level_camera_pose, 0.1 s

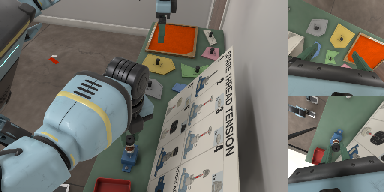R -25 508 367, 0 100 1, 87 -1 50, 25. L 75 423 786, 0 100 0, 6 0 100, 110. Camera 602, 2 69 72, 100 -3 0
R494627342500600501587499550025 L519606447500600500506500600110

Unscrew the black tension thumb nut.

R493627341501600501550499587015 L519606446
